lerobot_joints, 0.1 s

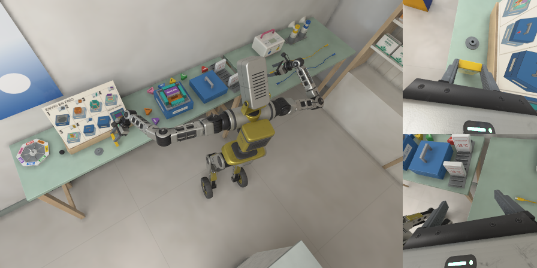R joints -13 75 37 113 -78 78 -22, 411 -371 236, 51 44 -74, 65 -76 0, 107. L joints 60 95 -77 69 -125 68 88, 257 804 112, -13 66 -74, 98 19 0, 49. Torso joints 436. Base. Camera -578 619 1509, 43 -22 -87, -32 -94 8
{"right_j1.pos": -13.5, "right_j2.pos": 75.3, "right_j3.pos": 36.9, "right_j4.pos": 113.4, "right_j5.pos": -78.1, "right_j6.pos": 77.6, "right_j7.pos": -22.5, "right_grip.pos": 98, "left_j1.pos": 59.8, "left_j2.pos": 95.3, "left_j3.pos": -76.8, "left_j4.pos": 68.6, "left_j5.pos": -124.9, "left_j6.pos": 68.1, "left_j7.pos": 87.7, "left_grip.pos": 44, "t1.pos": 435.9, "forward.pos": 0.0, "left.pos": 0.0, "turn_left.pos": 0.0}

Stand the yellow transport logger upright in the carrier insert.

{"right_j1.pos": -13.5, "right_j2.pos": 75.3, "right_j3.pos": 36.9, "right_j4.pos": 113.4, "right_j5.pos": -78.1, "right_j6.pos": 77.6, "right_j7.pos": -22.5, "right_grip.pos": 98, "left_j1.pos": 62.5, "left_j2.pos": 97.0, "left_j3.pos": -70.9, "left_j4.pos": 69.9, "left_j5.pos": -126.1, "left_j6.pos": 74.5, "left_j7.pos": 82.5, "left_grip.pos": 36, "t1.pos": 435.9, "forward.pos": 0.0, "left.pos": 0.0, "turn_left.pos": 0.0}
